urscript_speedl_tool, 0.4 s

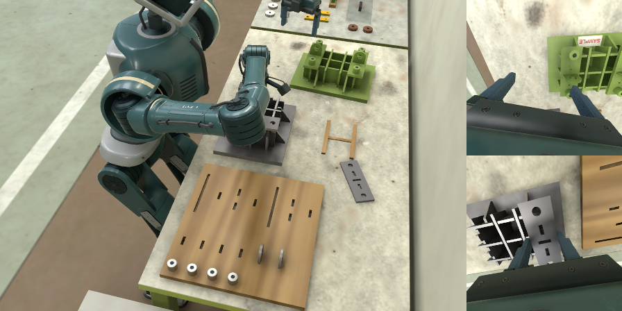R 63 908 1049, 1 100 0, -23 1 -97, 52. L 227 856 1467, 0 100 1, 81 1 -58, 110. Base. Camera 1875, 0 71 70, 100 0 0

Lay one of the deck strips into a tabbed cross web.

speedl(in_tool([-0.006, -0.007, 0.016, 0.01, 0.00, 0.02]), a=5) # right
rq_move(158) # right
speedl(in_tool([0.000, 0.000, 0.000, 0.00, 0.00, 0.00]), a=5) # left
rq_move(0) # left
set_base([0.000, 0.000, 0.000])
